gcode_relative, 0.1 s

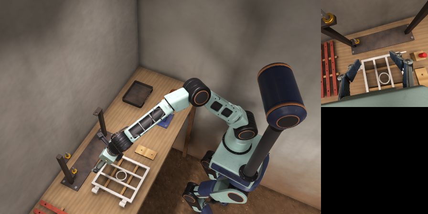R 537 452 137, 46 6 -89, 12 -99 -1, 104. Camera -7 896 1387, 30 -54 -79, -86 -51 3

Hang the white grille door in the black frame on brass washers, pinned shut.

G91 G1 X-8.1 Y-4.9 Z-16.3 A-0.5 B1.7 C-0.1 S104.1
